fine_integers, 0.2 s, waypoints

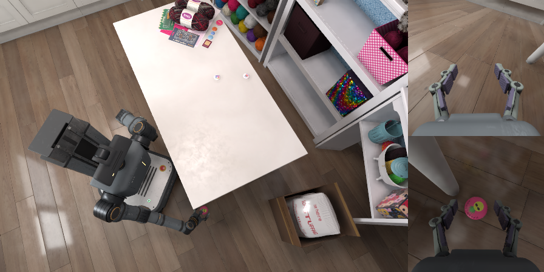R 508 -47 47, 25 62 -74, 93 -37 0, 79. L -231 415 108, -85 40 -35, 35 92 19, 80. Camera 523 -84 1832, -11 31 -94, 94 34 0
50775,-4750,4677,-21623,-14605,-8305,7910,-23062,41458,10820,-2296,-19353,-4305,8027

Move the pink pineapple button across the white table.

50878,-4597,3709,-21627,-14603,-8307,7911,-23062,41457,10819,-2293,-19356,-4311,8025
